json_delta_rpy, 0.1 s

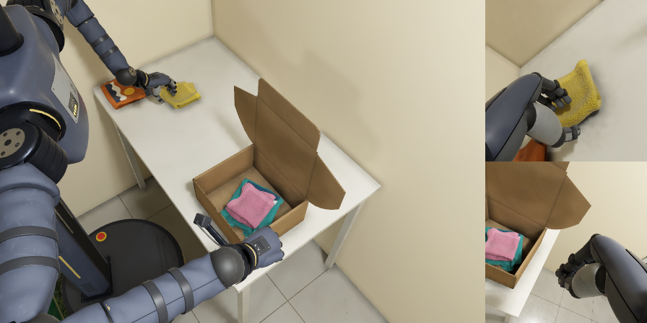R 477 -385 1084, 1 22 -97, 94 34 9, 0, tips 13 41 124, 22 49 125, 4 51 125, -13 51 121, -28 53 109. L 358 433 825, 13 6 -99, -88 -45 -15, 38, tips 15 -21 125, 21 -73 125, 4 -73 126, -13 -73 121, -28 -76 109. Base. Camera 347 -730 1933, 16 56 -81, 96 -27 0

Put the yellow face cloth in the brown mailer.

{"left": {"position": {"x": 0.2, "y": -0.2, "z": -5.2}}}
